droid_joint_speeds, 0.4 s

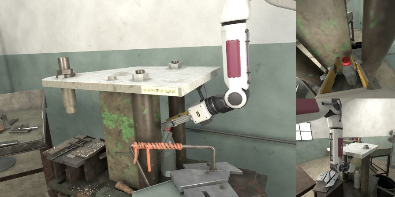R joints 44 62 122 -1 -67 0, 476 -433 224, 66 -61 -45, -68 -73 0, 42. Camera 738 384 547, -22 -94 -25, -97 24 -7

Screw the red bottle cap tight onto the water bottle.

[0.30, 0.04, -0.11, -0.75, 0.04, -0.02, 0.71]
